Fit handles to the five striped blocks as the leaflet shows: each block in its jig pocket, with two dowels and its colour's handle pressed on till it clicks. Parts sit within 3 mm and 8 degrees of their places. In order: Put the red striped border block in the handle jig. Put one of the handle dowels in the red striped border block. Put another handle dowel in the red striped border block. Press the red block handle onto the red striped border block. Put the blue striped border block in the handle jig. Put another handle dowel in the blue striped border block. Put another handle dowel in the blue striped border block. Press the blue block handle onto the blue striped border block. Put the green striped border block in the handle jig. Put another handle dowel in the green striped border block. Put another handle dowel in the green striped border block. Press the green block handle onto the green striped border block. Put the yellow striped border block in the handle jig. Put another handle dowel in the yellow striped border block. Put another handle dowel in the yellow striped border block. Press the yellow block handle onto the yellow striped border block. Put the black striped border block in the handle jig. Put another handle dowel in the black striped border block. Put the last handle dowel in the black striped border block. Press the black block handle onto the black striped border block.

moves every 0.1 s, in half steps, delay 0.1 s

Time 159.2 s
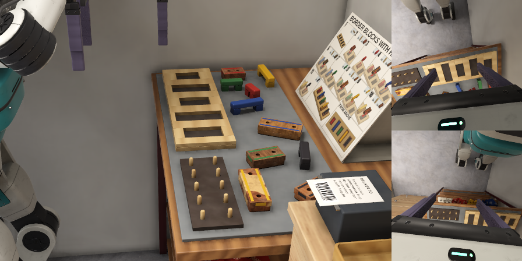C530 R443611521500600500493500600128e434578455 L480631609500600500493500600128e430589659

hold
B500500498
B500500492
B500500483
B500500474
R500500498 B500500466
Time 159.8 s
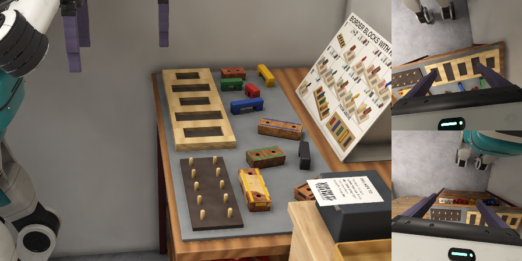C530 R442611519500600500496500600128e431578453 L482631606500600500496500600128e432589657

L501500498 B500500459
B500500452
B500500445
R500500498 B500500439
B500500434
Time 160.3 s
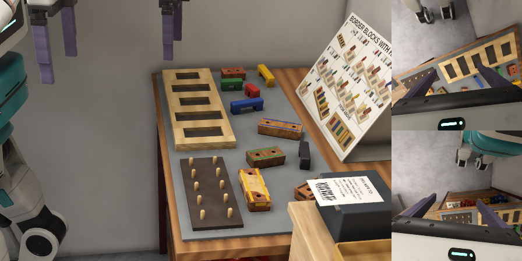C530 R433611503500600500515500599128e413578442 L489631581500600500515500599128e448589642

L500500498 B500500430
B500500426
B500500423
B500500421
B500500419
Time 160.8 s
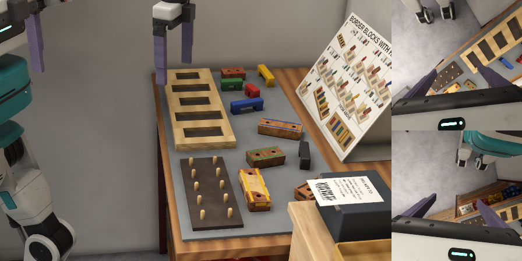C530 R415611484500600500542500591128e379578431 L491631543500600500542500591128e468589614

B500500419
B500500420
B500500422
B500500424
B500500427
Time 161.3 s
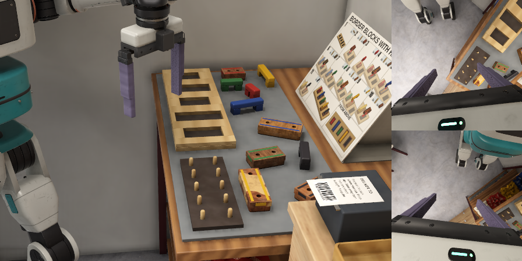C530 R393611470500600500566500575128e340578430 L482631507500600501566500575128e481589577

B500500432
B500500437
B500500442
B500500448
B500500455
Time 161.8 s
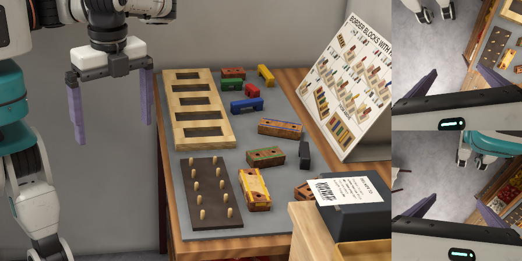C530 R370611464500600500583500556128e308578438 L465631476500600501583500556128e482589545

L500500502 B500500462
B500500470
L502500501 B500500478
R502500501 B500500487
L502500501
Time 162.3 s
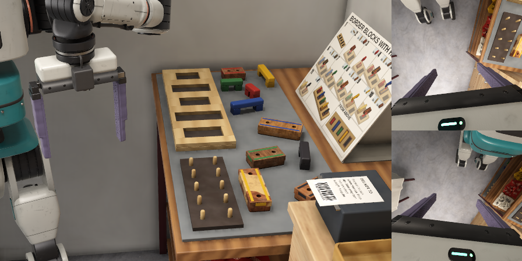C530 R357611463500600500590500544128e292578446 L453631462500600500590500544128e479589528

B504500505
B511500516
B518500529
R503502497 B525501540
R504500499 L502500501 B531502549
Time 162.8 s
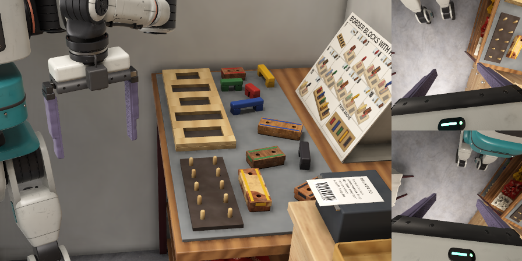C530 R363611460500600500588500548128e299578440 L459631463500600500588500548128e482589529

R504500499 L502500501 B537502557
B541502565
L502502500 B544503571
B547503574
B548503576
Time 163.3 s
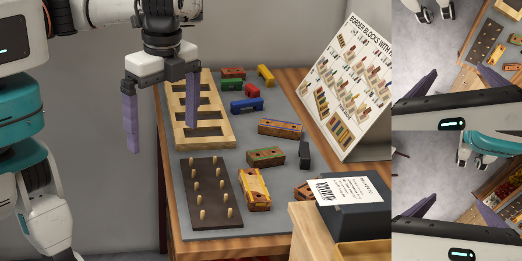C530 R401611445500600500573500569128e339578412 L492631473500600500573500569128e496589542

B548503576
B546504574
B544503570
B540503564
B536502557
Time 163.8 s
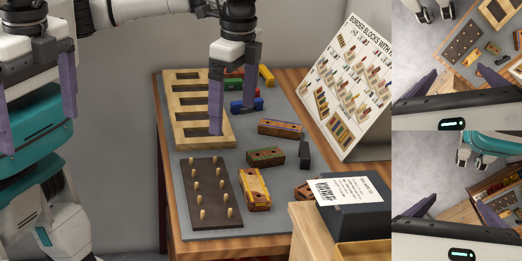C530 R445611440500600500550500586128e395578391 L525631493500600500550500586128e510589560

B531501548
B524501539
L498498499 B517501528
L498498499 B510500517
R496500499
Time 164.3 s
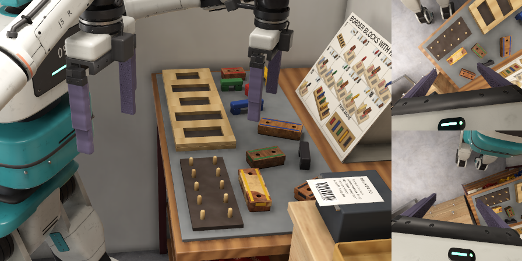C530 R468611443500600500537500593128e431578387 L539631507500600500537500593128e515589573

hold
hold
L500500500
hold
hold
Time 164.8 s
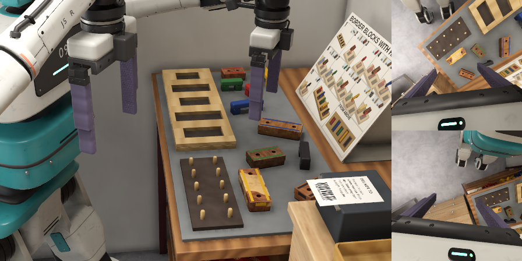C530 R469611443500600500536500593128e432578387 L540631508500600500536500593128e515589574

hold
L500516515500490500460e497498519
L500538533500478500460e492498543
L501560560500462500460e484502574
L499574587500444500500e476518595
L499564610498428500500e467528605
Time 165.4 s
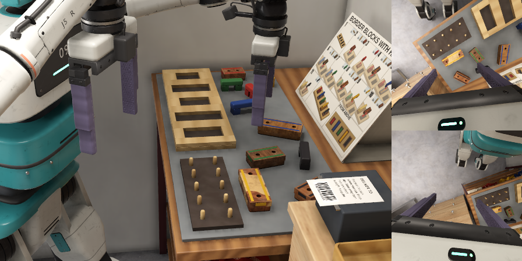C530 R469611443500600500536500593128e433578387 L540639515500600501520499598128e513589583

L498544622499420502500e455522606
L497528627500418502500
L497520627502418501500
L499518626500416502460
L499518628500416500472
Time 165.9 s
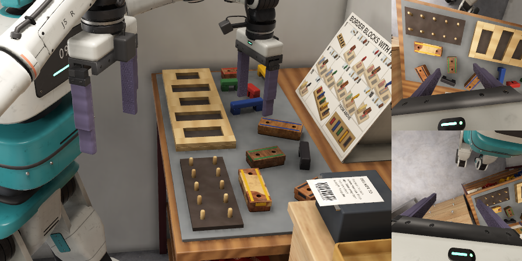C530 R469611443500600500536500593128e433578387 L539650544500600500455500589103e500595611

L499518628502416500500
L497518627502416501500
L499518626500418502500
L499518626500418500500
L497518627502416500500
